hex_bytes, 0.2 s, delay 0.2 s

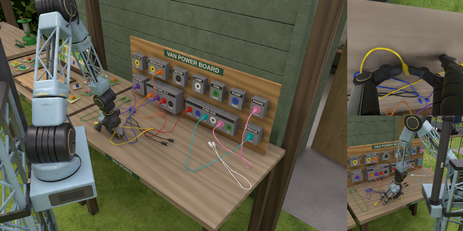R -317 974 1311, 2 97 25, -76 -15 64, 15, tips 0 -20 159, 30 94 177, 0 18 161, -30 93 177. Base. Camera 985, 0 54 84, 100 -1 0

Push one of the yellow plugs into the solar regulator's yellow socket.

80280280480B8027FED348008008008008487C68008008008008807A9800800800
